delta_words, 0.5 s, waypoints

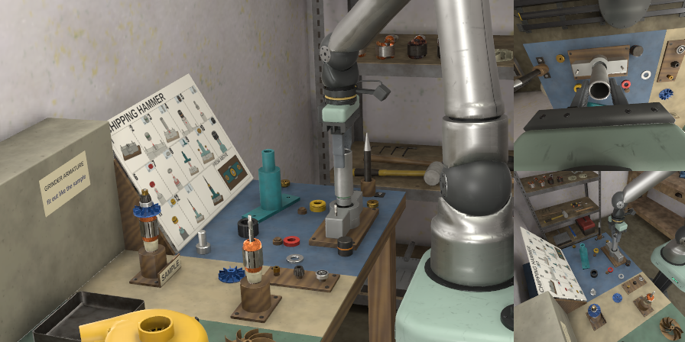R 136 598 1647, 0 100 0, -36 0 -93, 38. Camera 757, -2 35 94, 100 7 0

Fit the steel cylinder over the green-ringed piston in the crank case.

R down 31 close 10
